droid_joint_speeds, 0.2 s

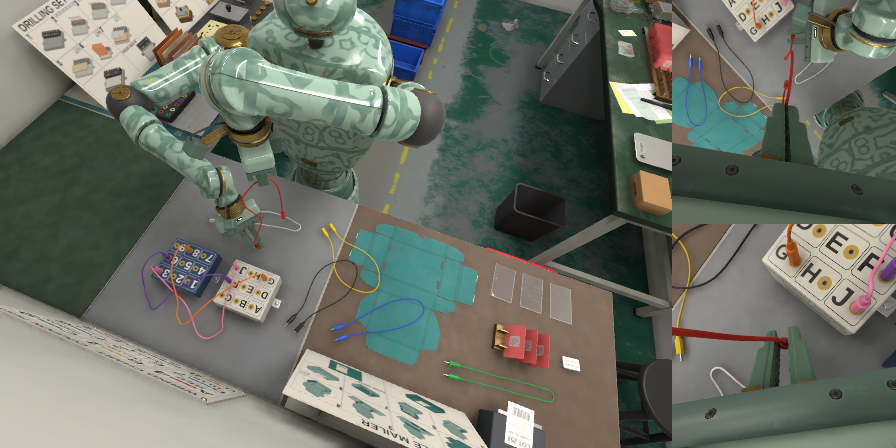R joints 101 31 -101 108 -119 55 -164, 512 -3 80, 25 50 -83, 80 -59 -11, 10. L joints 138 13 -93 72 -106 134 -37, 482 49 387, 0 0 -100, -77 -64 0, 2. Torso joints 257. Base. Camera 761 273 875, -44 -11 -89, -36 93 6

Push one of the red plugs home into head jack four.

[0.39, 0.39, 0.08, 0.34, -0.03, 0.32, 0.21, 1.00, 0.08, 0.05, -0.13, -0.15, -0.01, 0.08, -0.28, 1.00, 0.000, 0.000, 0.000, 0.00]
